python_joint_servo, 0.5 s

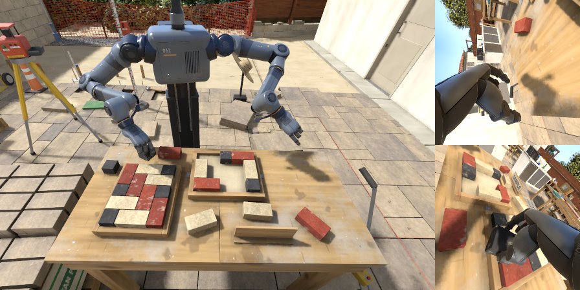R joints -12 56 -12 138 47 -61 4, 431 -224 126, 0 0 -100, 79 61 0, 33, tips 15 11 124, 26 77 125, 6 45 63, -14 42 56. L joints 24 84 -50 119 17 -80 54, 521 458 178, -11 66 -74, -99 -17 -1, 50, tips 17 -1 123, 28 -92 125, 6 -44 74, -13 -40 67. Torso joints 758. Base. Camera 1111 -86 759, -70 21 -68, 24 97 4
right.servo_j([-0.212, 0.985, -0.214, 2.404, 0.828, -1.071, 0.075])
right.gripper.move(0.033)
right.move_thumb(0.015, 0.011, 0.124)
right.move_index(0.026, 0.077, 0.125)
right.move_middle(0.006, 0.045, 0.063)
right.move_ring(-0.014, 0.042, 0.056)
left.servo_j([0.412, 1.473, -0.874, 2.080, 0.299, -1.402, 0.940])
left.gripper.move(0.050)
left.move_thumb(0.017, -0.001, 0.123)
left.move_index(0.028, -0.092, 0.125)
left.move_middle(0.006, -0.044, 0.074)
left.move_ring(-0.013, -0.040, 0.067)
torso.move(0.758)
base.move(0.000, 0.000, 0.000)

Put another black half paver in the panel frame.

right.servo_j([0.217, 0.567, -0.662, 2.166, 0.189, -1.394, 0.692])
right.gripper.move(0.018)
right.move_thumb(0.021, 0.048, 0.116)
right.move_index(0.023, 0.042, 0.113)
right.move_ring(-0.013, 0.042, 0.056)
left.servo_j([0.410, 1.476, -0.873, 2.082, 0.300, -1.401, 0.941])
left.gripper.move(0.051)
left.move_thumb(0.017, 0.000, 0.124)
left.move_index(0.027, -0.091, 0.125)
left.move_middle(0.006, -0.044, 0.075)
left.move_ring(-0.013, -0.040, 0.066)
